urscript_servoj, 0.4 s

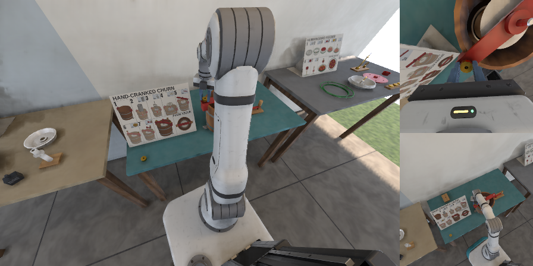R joints 20 16 100 0 64 -155, 523 -167 978, -1 0 -100, -71 -70 0, 29. Torso joints 387. Base. Camera -8 117 1413, 57 -27 -77, -43 -90 0
servoj([0.3456, 0.2785, 1.7524, 0.0004, 1.1202, -2.6982])
rq_move(188)
set_torso([0.387])
set_base([0.000, 0.000, 0.0000])

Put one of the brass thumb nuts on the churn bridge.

servoj([0.3449, 0.2831, 1.7500, -0.0013, 1.1187, -1.9591])
rq_move(255)
